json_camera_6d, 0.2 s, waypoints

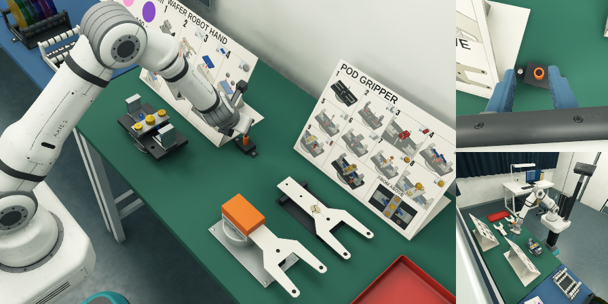R 37 -76 1424, 29 13 95, 86 39 -32, 38. Base. Camera 1142, 0 -65 -76
{"arm": {"position": [0.037, -0.076, 1.424], "rotation": [0.408, -0.913, -0.004, 0.865, 0.388, -0.319], "gripper": 0.038}, "base": [0.000, 0.000, 0.000]}

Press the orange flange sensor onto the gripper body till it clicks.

{"arm": {"position": [0.043, -0.065, 1.434], "rotation": [0.416, -0.910, 0.000, 0.861, 0.393, -0.323], "gripper": 0.038}, "base": [0.000, 0.000, 0.000]}
